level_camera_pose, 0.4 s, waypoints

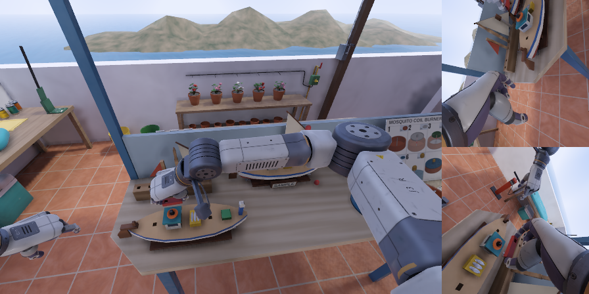R -146 443 315, -6 94 34, -98 1 -20, 34, tips 15 12 125, 14 78 125, 7 44 64, -10 41 57, -21 39 56. L -445 504 224, -25 94 23, -67 0 -74, 46, tips 15 -5 125, 15 -89 125, 7 -43 74, -10 -40 66, -21 -39 60. Base. Camera 641, 0 61 79, 100 0 0
R464611329494594534402501480034t500500500i500500500m500500500r500500500l500500500 L389626306475594523433500426046t500500500i500500500m500500500r500500500l500500500 B500500500

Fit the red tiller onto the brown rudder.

R439615326494594535401500484019t501515499i501485498r500500499l501500500 Lr500500499
